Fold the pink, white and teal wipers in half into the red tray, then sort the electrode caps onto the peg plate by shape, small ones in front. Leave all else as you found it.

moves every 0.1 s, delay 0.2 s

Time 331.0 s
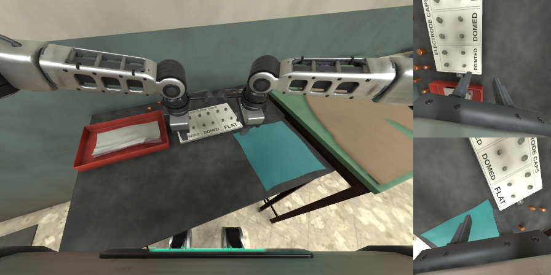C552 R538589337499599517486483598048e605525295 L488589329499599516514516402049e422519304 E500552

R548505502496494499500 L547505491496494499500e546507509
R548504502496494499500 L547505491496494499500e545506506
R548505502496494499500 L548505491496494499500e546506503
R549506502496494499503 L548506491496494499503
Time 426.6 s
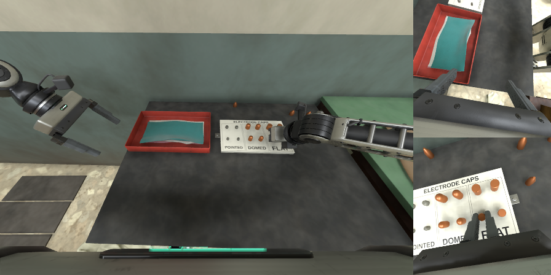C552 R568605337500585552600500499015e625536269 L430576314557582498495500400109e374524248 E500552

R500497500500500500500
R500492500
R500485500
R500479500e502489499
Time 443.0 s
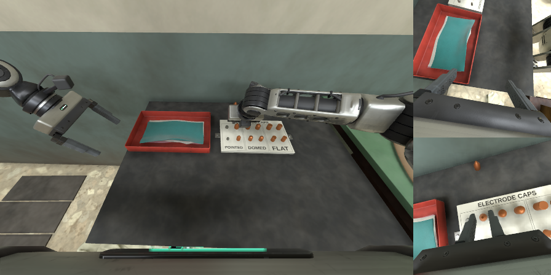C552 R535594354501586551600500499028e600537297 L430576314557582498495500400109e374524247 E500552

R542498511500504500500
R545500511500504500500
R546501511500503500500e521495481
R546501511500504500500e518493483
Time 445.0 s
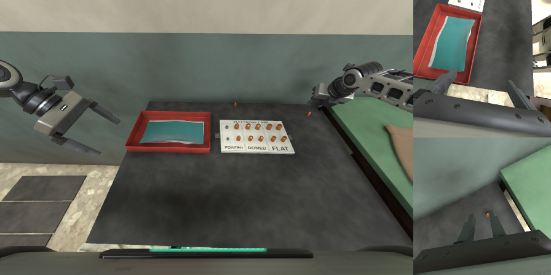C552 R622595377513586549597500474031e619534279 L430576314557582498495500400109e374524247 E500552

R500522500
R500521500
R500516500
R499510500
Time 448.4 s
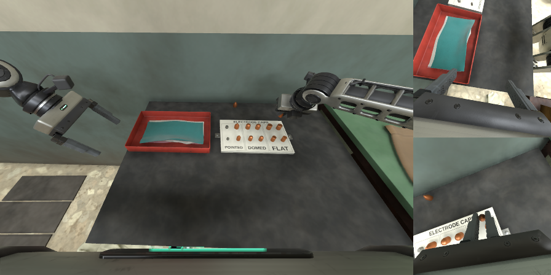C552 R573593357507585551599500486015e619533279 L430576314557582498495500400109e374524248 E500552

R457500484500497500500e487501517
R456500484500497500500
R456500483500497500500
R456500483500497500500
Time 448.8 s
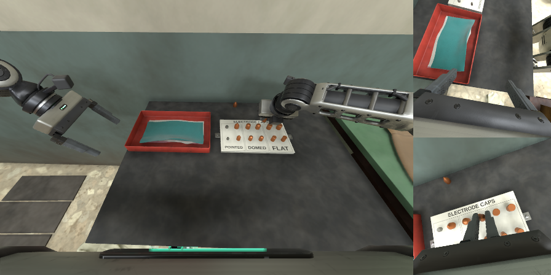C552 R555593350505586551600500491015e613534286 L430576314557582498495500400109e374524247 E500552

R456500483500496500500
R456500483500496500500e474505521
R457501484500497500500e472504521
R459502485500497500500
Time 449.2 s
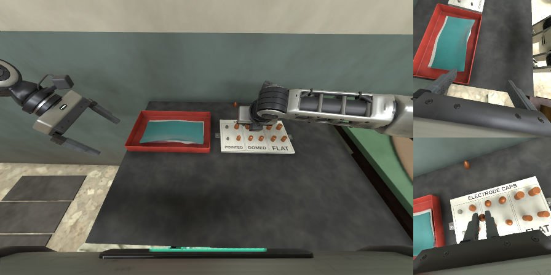C552 R536593343502586552600500496015e604537294 L430576314557582498495500400109e374524247 E500552

R471507489
R485511494500499501500
R495515498
R499515499500499500500
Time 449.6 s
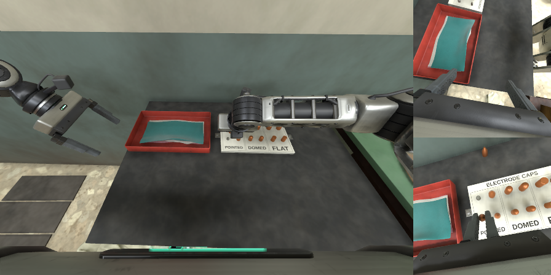C552 R524595338501586552600500498015e595541299 L430576314557582498495500400109e374524247 E500552

R500512500
R500507500
hold
hold
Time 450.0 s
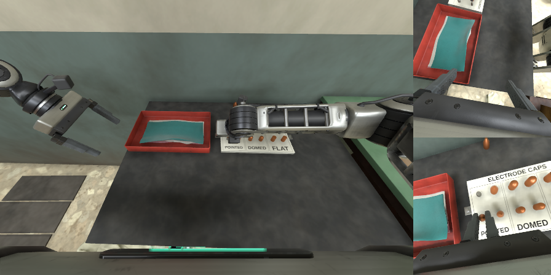C552 R523600337500586552600500499015e594543299 L430576314557582498495500400109e374524247 E500552

hold
R500502501
R500504501
R500506501
R500507500
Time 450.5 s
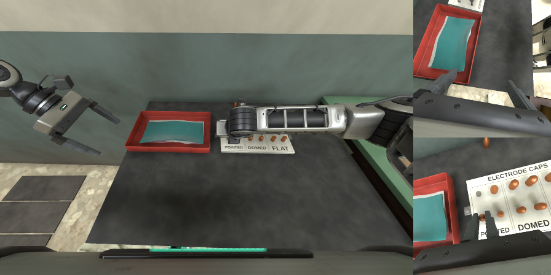C552 R523601338500586552600500499015e594544299 L430576314557582498495500400109e374524247 E500552

R500507500
R500506500
R500505501
R500504500
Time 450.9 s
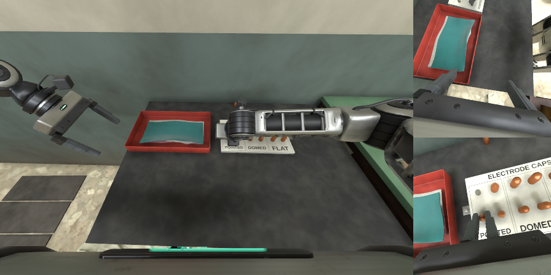C552 R523604338500586552600500499015e594545298 L430576314557582498495500400109e374524247 E500552

R500503500
hold
hold
R500501500499500500510
R500500500499500500509
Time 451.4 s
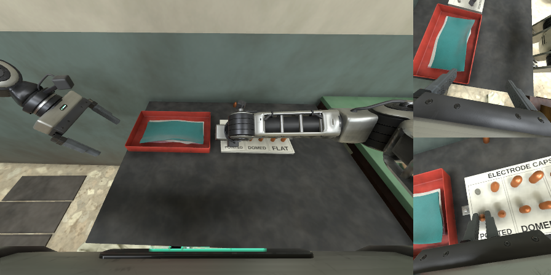C552 R523605338500585552600500499015e593546298 L430576314557582498495500400109e374524248 E500552

R500496501
R500492500e500493502
R500485500
R500479500
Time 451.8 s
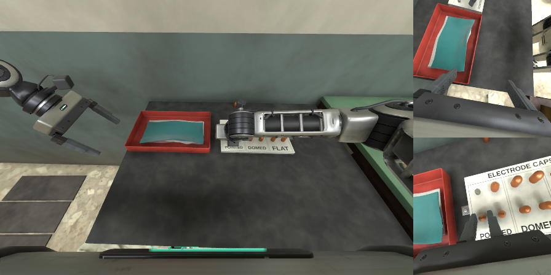C552 R523603338500586551600500499024e594545299 L430576314557582498495500400109e374524247 E500552

R501475502
R502475506500500500503
R506484521
R510494537500499500500e503490501
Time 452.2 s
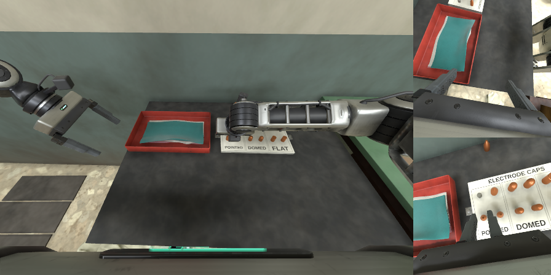C552 R524594339500586551600500499027e595540299 L430576314557582498495500400109e374524247 E500552

R512500545500498500500
R512500547500497500500
R512500546500497500500
R513500547501498500505
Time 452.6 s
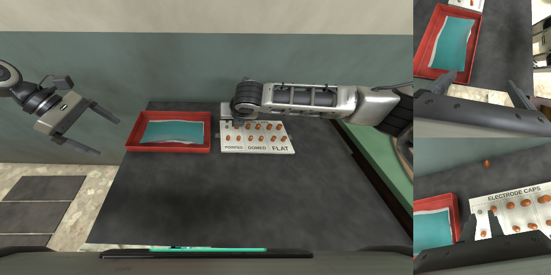C552 R527592354499586551600500501027e595537300 L430576314557582498495500400109e374524247 E500552

R513500547501498500500
R512501547501498500506e485498508
R512501547500498500500e482495509
R512501545500498500507
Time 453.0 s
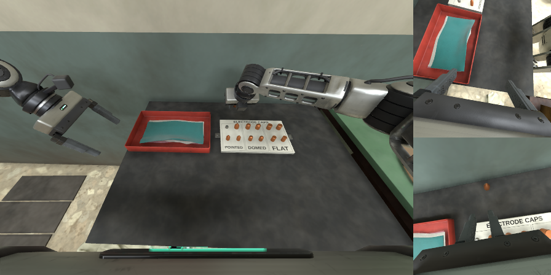C552 R533592374498586551600500505027e590537303 L430576314557582498495500400109e374524247 E500552

R509506536501498500500
R506513524
R503520513
R501523505500499500500
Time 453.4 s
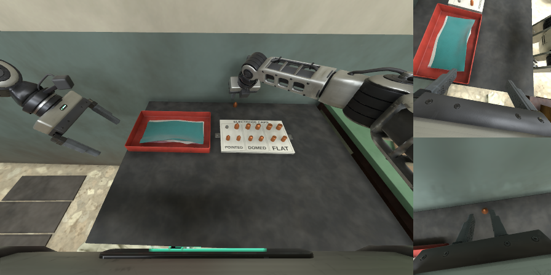C552 R537595392496586551600500507034e581537306 L430576314557582498495500400109e374524247 E500552

R500524500
R500522500
R499518500
R499511500
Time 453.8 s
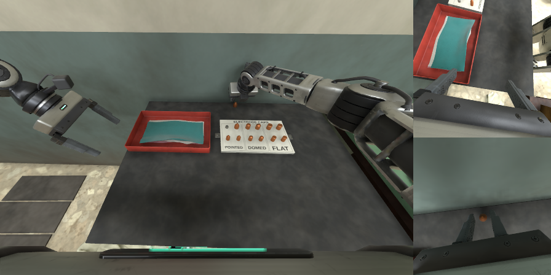C552 R538603393496586551600500508034e578542306 L430576314557582498495500400109e374524247 E500552

R500505499
hold
hold
hold
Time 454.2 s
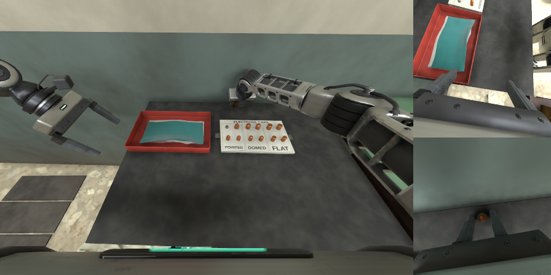C552 R537608393496586551600500508034e577544305 L430576314557582498495500400109e374524247 E500552

R500500500500500500466
hold
hold
hold
hold
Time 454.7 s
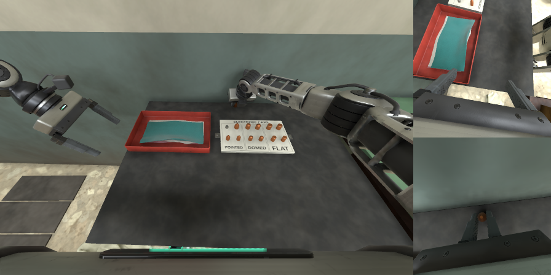C552 R537608393496586551600500508019e577544305 L430576314557582498495500400109e374524247 E500552

hold
R500496500
R500491500
R500483501
R499478500
R499475499
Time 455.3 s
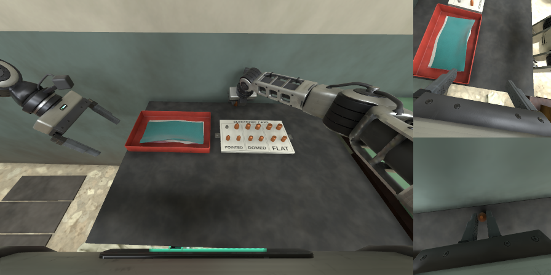C552 R537604393496586551600500508019e578542306 L430576314557582498495500400109e374524247 E500552

R498476496e508484501
R495481486500501500500e513487498
R491487474500502500500
R487493464500503500500
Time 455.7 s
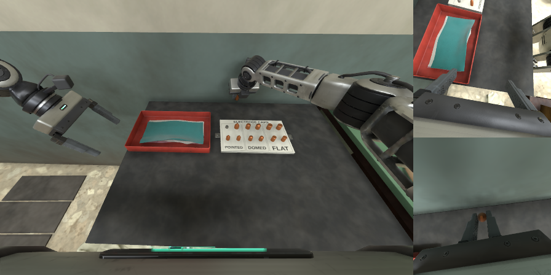C552 R536594390496586551600500508019e582537306 L430576314557582498495500400109e374524247 E500552

R485498458500503500500
R483501454499503500500
R483501453499503500500e510501495
R483501454499503500500e506500497
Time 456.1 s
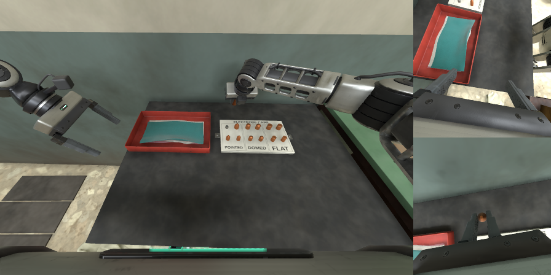C552 R530593373498586552600500503019e590537303 L430576314557582498495500400109e374524247 E500552

R485502457500503500500e504500498
R488506467e500504499
R492511480499501500500
R496515491
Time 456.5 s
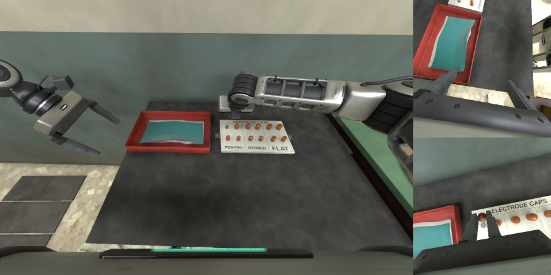C552 R525594356500585552600500500019e592537302 L430576314557582498495500400109e374524248 E500552

R499516497
R500512500
R500509500
hold
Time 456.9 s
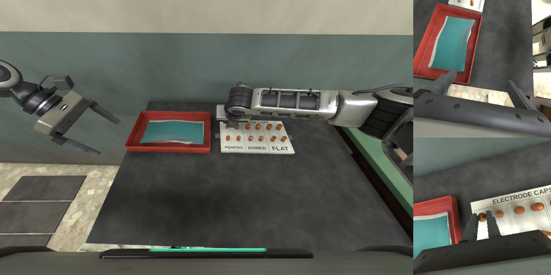C552 R524600353500586551600500499019e591541301 L430576314557582498495500400109e374524247 E500552

hold
hold
R500502500
R499504500
R499506500
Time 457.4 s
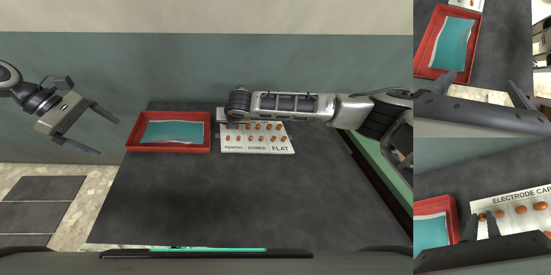C552 R524601353500586551600500499019e591542301 L430576314557582498495500400109e374524247 E500552

R500506500
R500507499
R500506499
R500505500
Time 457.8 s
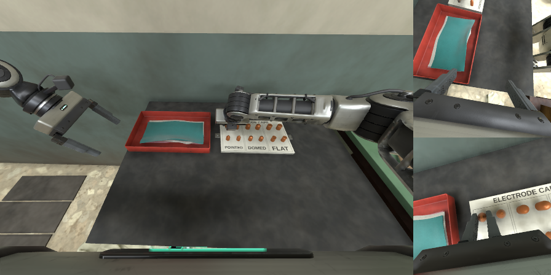C552 R523603353500586551600500499019e590543301 L430576314557582498495500400109e374524247 E500552

R500504501
hold
R500502500
hold
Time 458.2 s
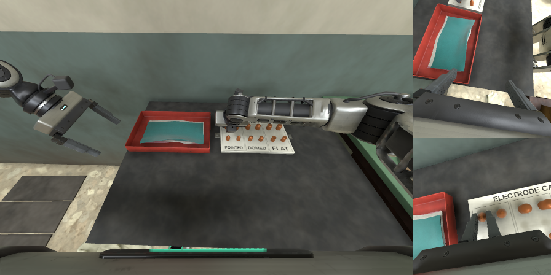C552 R523605354500586551600500499019e590544301 L430576314557582498495500400109e374524248 E500552

hold
R500501500500500500510
R500500500500500500508
R500497500
R500492500
R500485500
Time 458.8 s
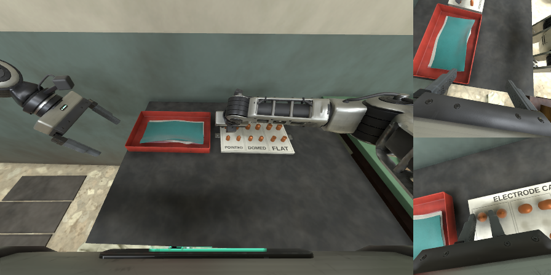C552 R523605353500586551600500499027e590544301 L430576314557582498495500400109e374524247 E500552

R500478500
R501473500e503483503
R503472498500500500508
R511476491499499500500
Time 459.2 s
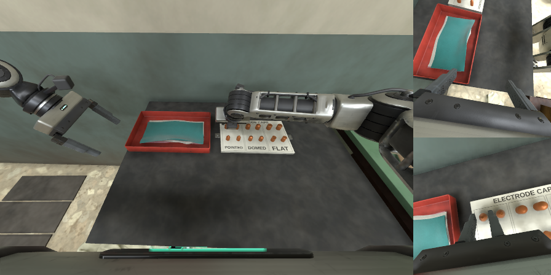C552 R524596353500586552600500499027e591539302 L430576314557582498495500400109e374524247 E500552

R521482483499498500514
R531487477499497500500
R536491473498496499510
R539492472498495499500
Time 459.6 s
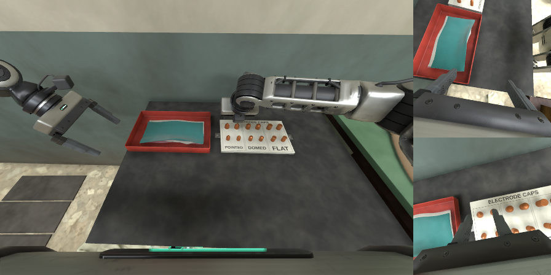C552 R530588348499586551600500501046e601534297 L430576314557582498495500400109e374524247 E500552

R539493471498495500510
R539493471498496500500
R538493471498496500511
R538493471498496500500
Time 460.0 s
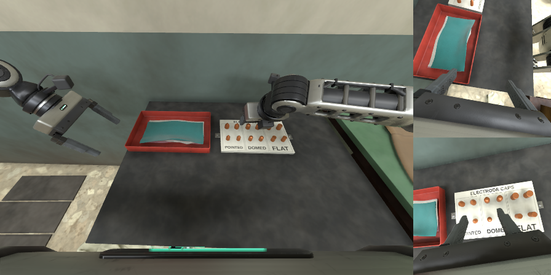C552 R548584335496587548600500509066e617531281 L430576314557582498495500400109e374524247 E500552

R538493471498496499510
R538493471498495499500
R538492471498495500511
R539492471498496500500
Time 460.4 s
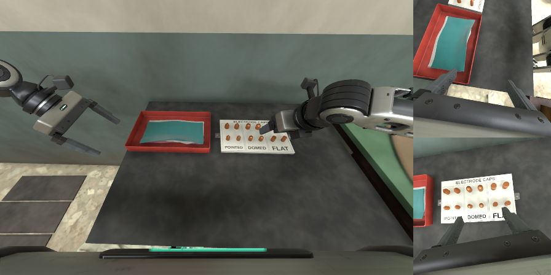C552 R563581324494588546599499515087e629527259 L430576314557582498495500400109e374524247 E500552

R539493471498496500509
R537493472498496500500
R534494474498496499503e497495446
R526495481498497499500
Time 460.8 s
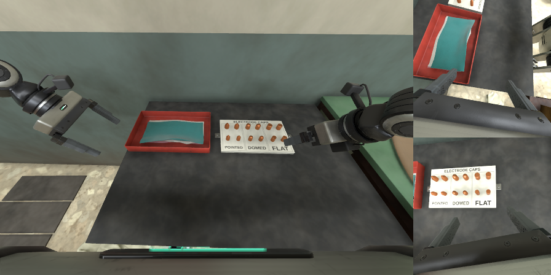C552 R579578312490590543598500521107e633522232 L430576314557582498495500400109e374524247 E500552

R517497488
R508499494499499500500
R503500498
hold
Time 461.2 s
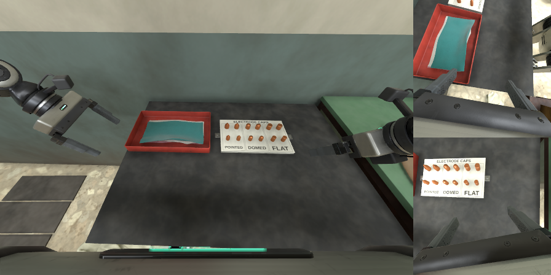C552 R589576305489591541597500525110e631521220 L430576314557582498495500400109e374524247 E500552

hold
hold
hold
hold
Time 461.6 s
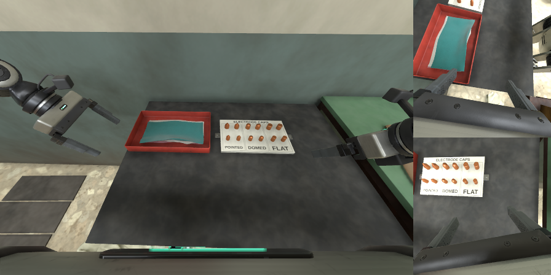C552 R589576305489591541597500525110e631521220 L430576314557582498495500400109e374524247 E500552

hold
hold
hold
hold
